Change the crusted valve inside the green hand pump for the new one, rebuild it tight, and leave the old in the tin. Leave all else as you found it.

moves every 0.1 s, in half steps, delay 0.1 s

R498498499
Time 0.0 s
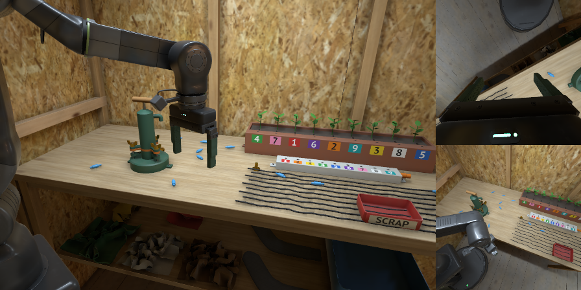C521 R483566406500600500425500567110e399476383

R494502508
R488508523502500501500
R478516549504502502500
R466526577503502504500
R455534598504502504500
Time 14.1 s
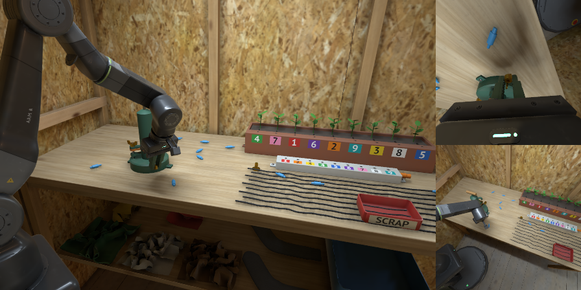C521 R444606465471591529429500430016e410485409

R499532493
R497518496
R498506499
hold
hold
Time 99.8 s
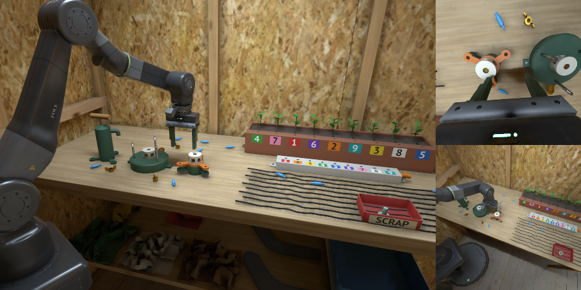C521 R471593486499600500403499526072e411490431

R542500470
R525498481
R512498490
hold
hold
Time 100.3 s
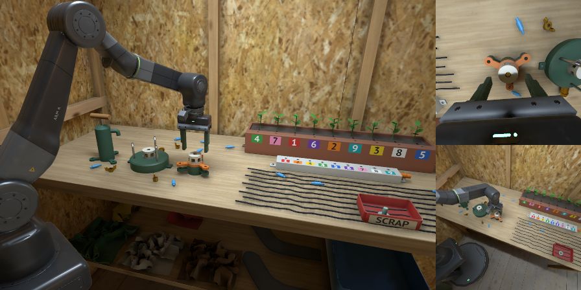C521 R478593482500600500403500526072e414491430

hold
hold
hold
R497498501
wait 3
R499512497
R499526497
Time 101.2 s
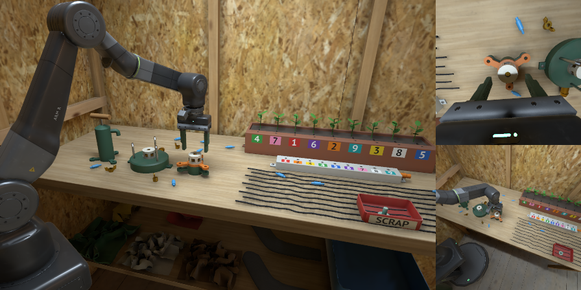C521 R477594482500600500403500526072e414491431

R499544497
R499554497
R499554497
R498544499
R498530499
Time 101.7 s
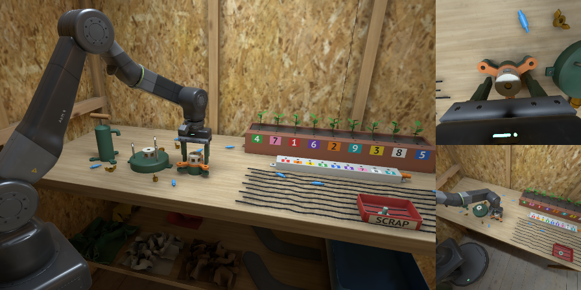C521 R478607482500600500403500526072e418495435

R498518499
R499508497
hold
hold
R498498499500500500473
hold
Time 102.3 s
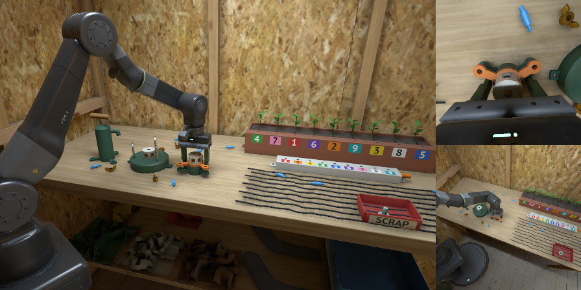C521 R477610482500600500403500526072e419496436

hold
hold
hold
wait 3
R500484500
R498466499
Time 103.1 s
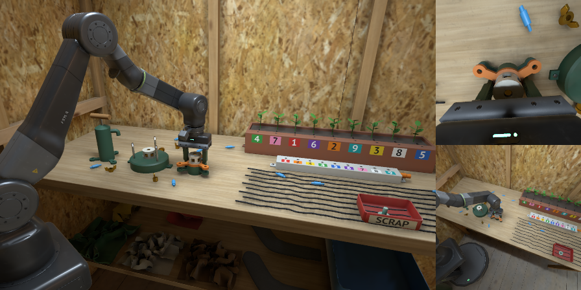C521 R477610482500600500403500526058e418496436

R488438501
R477412506
R462398512
R447400516
R425420525
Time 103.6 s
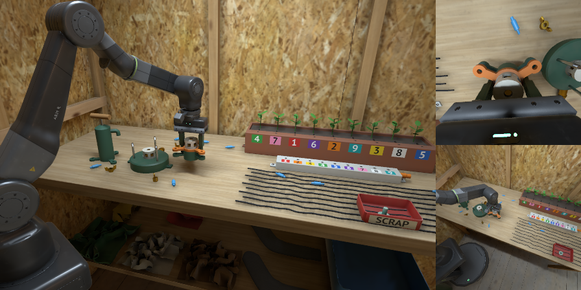C521 R472590484500600500403500526058e408487428

R406444531
R394470534
R391486535
R397496531
R408500528
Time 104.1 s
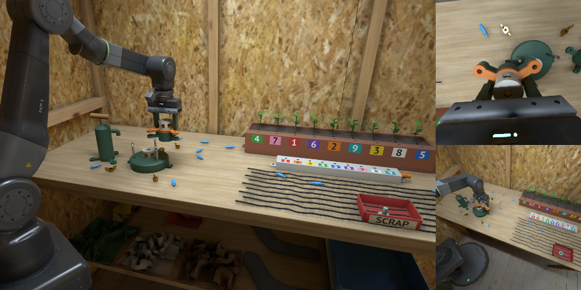C521 R446581492500600500403500526058e394482425

R431512521
R455526513
R479528505
R491520500
R498508499
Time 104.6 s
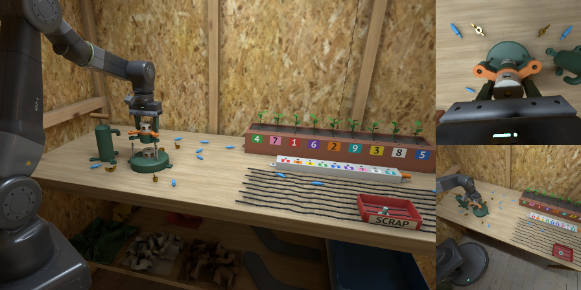C521 R432586497500600500403500526058e391483427

R499500497
hold
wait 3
R500496496
R502496496
hold
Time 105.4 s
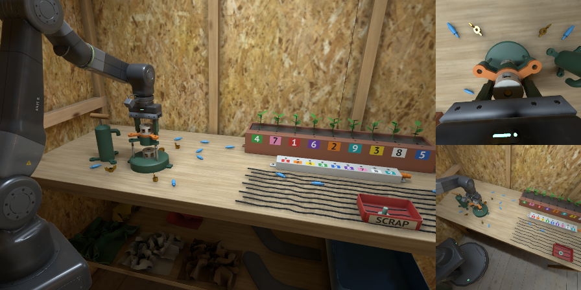C521 R432587496500600500403500526058e391483427

hold
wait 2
R498498495
R498500495
R499502497502500501500
R499506497
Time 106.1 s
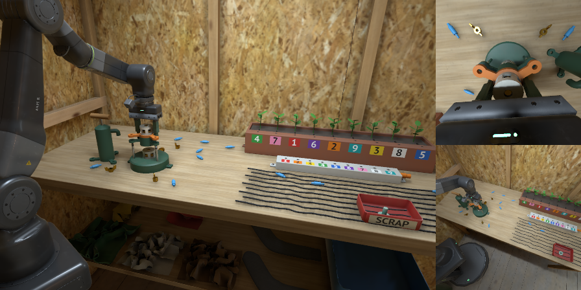C521 R432588496500600500403499526058e391483427

R499508497
R499506497
R501504498
R501506498
R501506498
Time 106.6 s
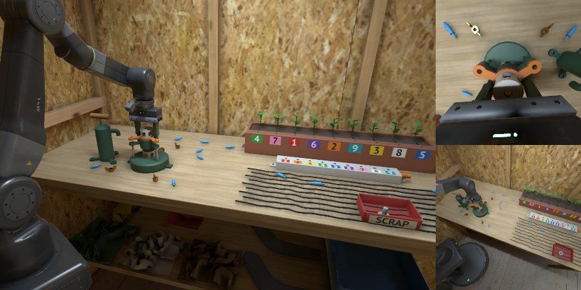C521 R432591496499600501403499526058e392483429

R499506497
R499506497
R499506497
R499506497
R499506497
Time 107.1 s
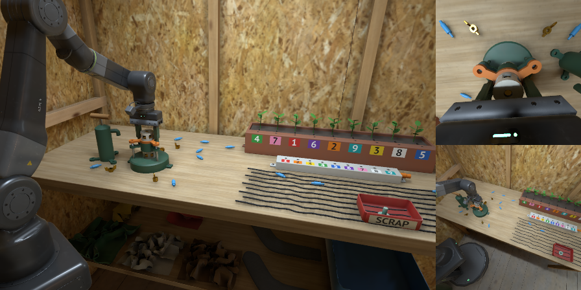C521 R432594496499600501403499526058e392484430

R499506497
R499506497
R499506497
R501506498
R501506498
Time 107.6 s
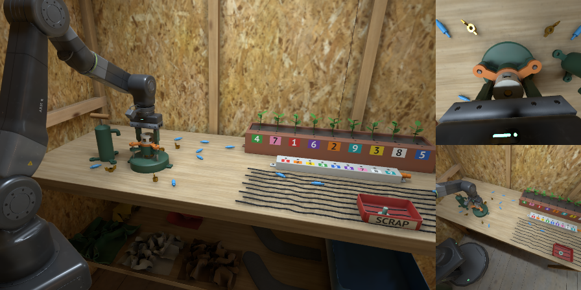C521 R432597496499600501403499526058e393485431

R499504497
R499504497
R499506497
R499506497
R499506497
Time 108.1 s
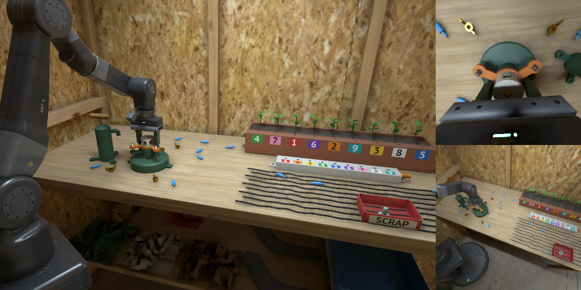C521 R432600496499600501403499526058e393486433

R499506497
R501504498
hold
hold
R499496497
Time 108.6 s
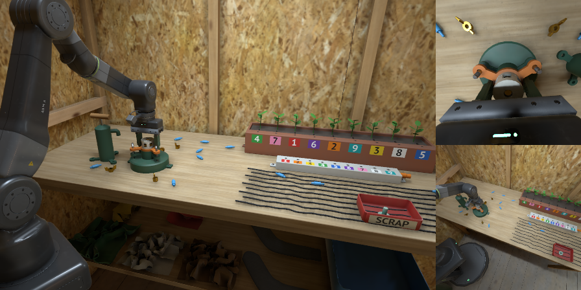C521 R432601496499600501403499526058e393486434

hold
hold
hold
R499498497500500500510
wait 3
R501494498
R501482498
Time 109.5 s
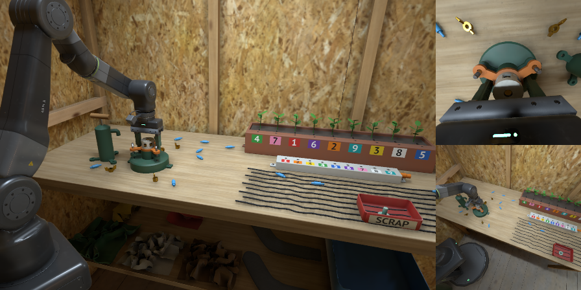C521 R432601496499600500403499526068e393486433

R499464497
R499438497
R496422500500504500515
R481426502500518500500
R461438507500538500500
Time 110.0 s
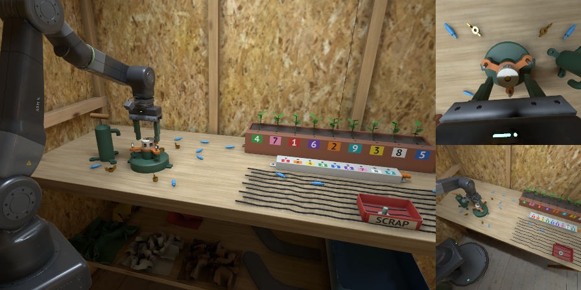C521 R431586496500600501405499531068e390482426

R432446515500564500500
R411450520500586500500
R402454522500594500500
R402458522499596502500
R402458522499598502500
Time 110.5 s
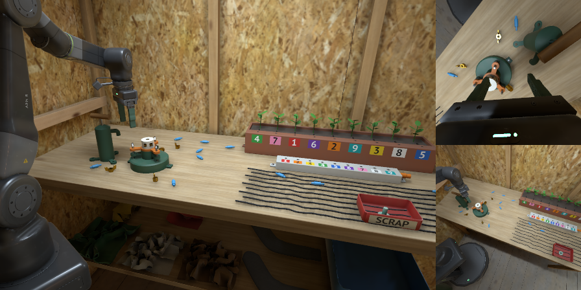C521 R408573502500600500452500588083e381479420

R406460522500594500500
R414464520502584501500
R429470516502572501500
R453478510499550502500
R473488504499528502500
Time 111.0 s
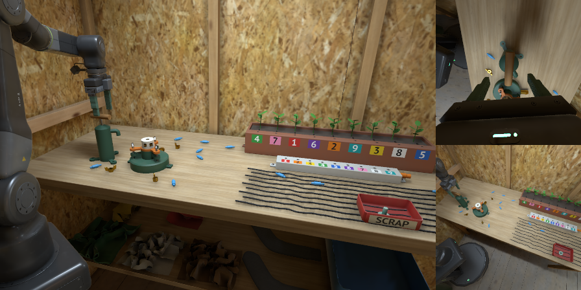C521 R387564507501600500520500598083e375479419

R491496500502512501500
R498498499502504501500
hold
hold
R499510497
